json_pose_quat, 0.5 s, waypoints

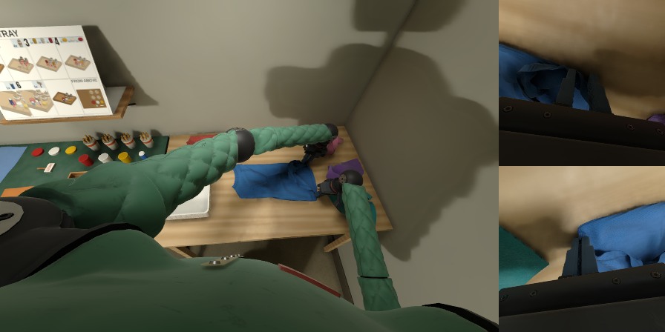R 601 -222 801, 4 36 -93, -29 90 34, 2. L 790 -150 805, -21 26 -94, 20 -93 -30, 20. Base. Camera 133 11 1679, 53 13 -84, 23 -97 0
{"right": {"position": [0.601, -0.222, 0.801], "rotation": [0.044, -0.141, 0.973, 0.179], "gripper": 0.002}, "left": {"position": [0.790, -0.150, 0.805], "rotation": [0.144, -0.979, -0.117, 0.090], "gripper": 0.020}, "base": [0.000, 0.000, 0.000]}

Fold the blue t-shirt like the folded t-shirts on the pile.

{"right": {"gripper": 0.001}, "left": {"position": [0.792, -0.157, 0.812], "rotation": [0.145, -0.978, -0.117, 0.090]}}
